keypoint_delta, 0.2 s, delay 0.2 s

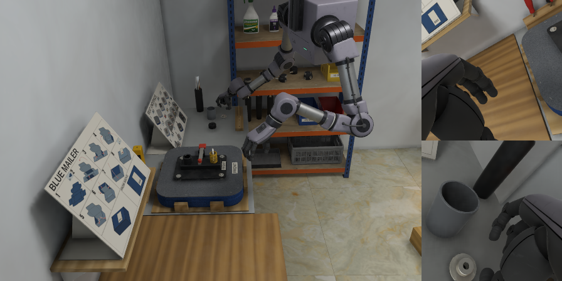R 7 1086 2146, -4 100 3, -67 -5 74, 21, tips 16 21 109, 23 72 110, 5 44 74, -11 40 66, -27 38 60. L 123 821 1219, 0 100 0, 98 0 21, 60, tips 15 -9 125, 24 -85 126, 5 -85 125, -14 -85 122, -36 -85 110. Base. Camera 1143, -4 52 85, 100 7 0

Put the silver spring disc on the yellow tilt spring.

R496517497499499504507500496t500504500i500498500m500501500r500500500l500500500 L500500500495500499504500501t500500500i500500500m500500500r500500500l500500500
